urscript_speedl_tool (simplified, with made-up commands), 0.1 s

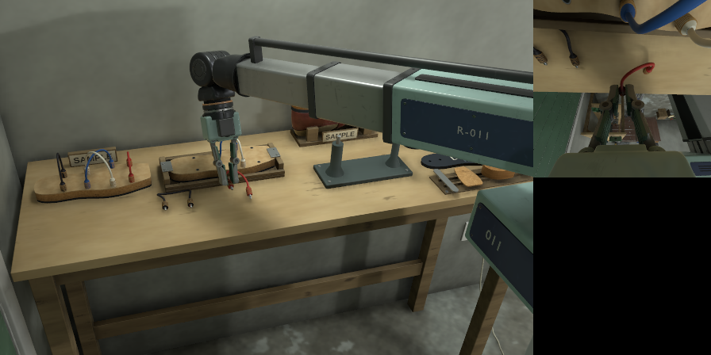R -68 645 939, 15 91 -39, 93 0 36, 11. Camera 713, 1 57 82, 100 -2 0

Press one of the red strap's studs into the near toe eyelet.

speedl(in_tool([-0.024, 0.042, -0.075, -0.15, 0.47, -0.48]), a=5)
rq_move(241)
